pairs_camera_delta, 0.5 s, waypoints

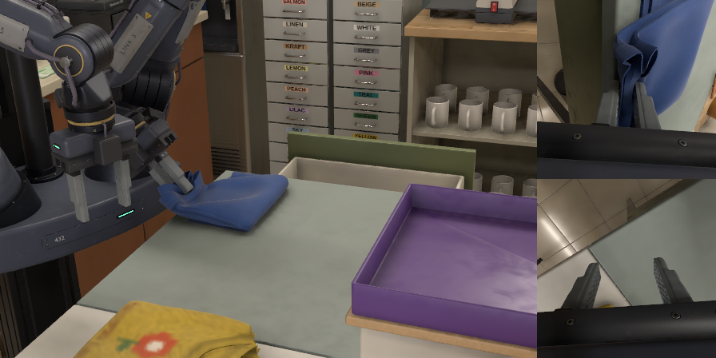R -238 37 1119, 4 92 40, 74 -30 60, 59. L -157 19 1393, 65 76 5, 65 -53 -54, 15. Base. Camera 760, -4 -92 -40

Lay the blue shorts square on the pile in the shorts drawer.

R: position x=+1 y=+0 z=+0 | L: position x=+6 y=-3 z=-4 rotation rx=+0.3 ry=-0.2 rz=+0.5 grip=+10 | base forward=+0 left=+0 turn_left=+0.0
